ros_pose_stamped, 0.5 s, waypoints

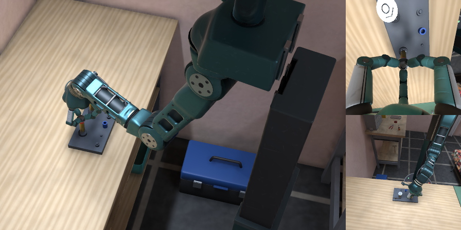R 536 -110 91, 0 0 -100, -85 53 0, 19, tips 0 -18 136, 16 9 136, -15 8 136. Base. Camera -150 828 1432, 24 -61 -75, -91 -42 5
pose: {position: {x: 0.5357, y: -0.1095, z: 0.0913}, orientation: {x: 0.486, y: -0.874, z: 0.001, w: 0.003}}
gripper: {position: 0.0186}
thumb: {thumb_x: 0.0000, thumb_y: -0.0179, thumb_z: 0.1361}
index: {index_x: 0.0157, index_y: 0.0090, index_z: 0.1356}
middle: {middle_x: -0.0146, middle_y: 0.0084, middle_z: 0.1359}
base: {forward: 0.0000, left: 0.0000, turn_left: 0.000}

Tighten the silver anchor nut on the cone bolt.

pose: {position: {x: 0.5357, y: -0.1094, z: 0.0905}, orientation: {x: 0.166, y: -0.986, z: 0.000, w: 0.002}}
gripper: {position: 0.0000}
thumb: {thumb_x: 0.0000, thumb_y: -0.0050, thumb_z: 0.1283}
index: {index_x: -0.0002, index_y: -0.0001, index_z: 0.1247}
middle: {middle_x: 0.0010, middle_y: -0.0006, middle_z: 0.1247}
base: {forward: -0.0001, left: 0.0000, turn_left: 0.000}
